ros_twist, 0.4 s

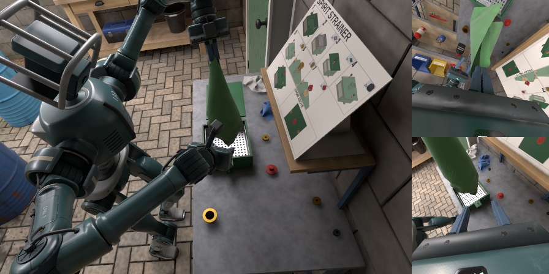R 483 -88 354, 18 71 -68, 97 -23 2, 50. L 460 114 495, 21 -53 -82, 93 36 0, 2. Base. Camera 571 -500 928, -19 61 -77, 98 13 -13

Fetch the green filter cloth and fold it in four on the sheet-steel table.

right_twist: {linear: {x: -0.002, y: 0.005, z: -0.006}, angular: {x: 0.04, y: 0.03, z: -0.08}}
right_gripper: {position: 0.050}
left_twist: {linear: {x: 0.000, y: 0.006, z: 0.000}, angular: {x: 0.00, y: 0.00, z: 0.00}}
left_gripper: {position: 0.000}
cmd_vel: {linear: {x: 0.000, y: 0.000}, angular: {z: 0.000}}
